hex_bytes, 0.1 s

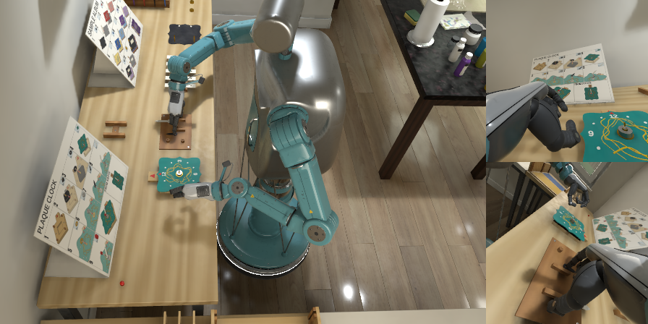R -147 1307 1181, 1 100 1, -19 1 -98, 50, tips 15 2 125, 15 91 125, 6 43 74. L -112 1272 839, -60 71 37, 78 41 47, 12, tips 18 -28 107, 18 -66 108, 6 -43 74. Base. Camera 1333, 7 79 61, 100 -8 0

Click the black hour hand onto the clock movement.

7F98028168008008007B6800800800800800800800800800800800800800800800E07800800800800800800800800800800800800
